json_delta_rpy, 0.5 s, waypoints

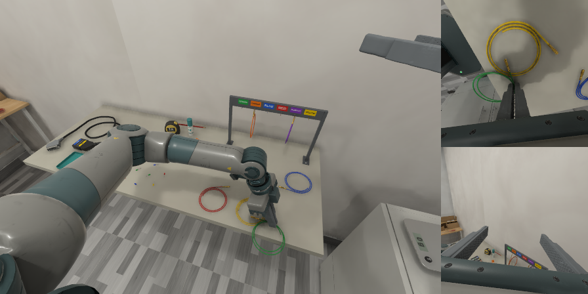R 558 -137 554, 73 68 -7, 67 -74 -12, 128. L 496 -37 16, -6 -37 -93, 99 -15 0, 4. Camera 135 25 656, 70 23 -68, 31 -95 0

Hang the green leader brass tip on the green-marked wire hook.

{"right": {"position": {"x": 0.1, "y": -0.1, "z": 0.0}, "rotation": {"roll": 0.0, "pitch": -0.1, "yaw": 0.0}}, "left": {"position": {"x": -0.5, "y": -0.6, "z": 58.5}, "rotation": {"roll": 0.0, "pitch": 0.1, "yaw": 0.0}, "grip": 0.04}}
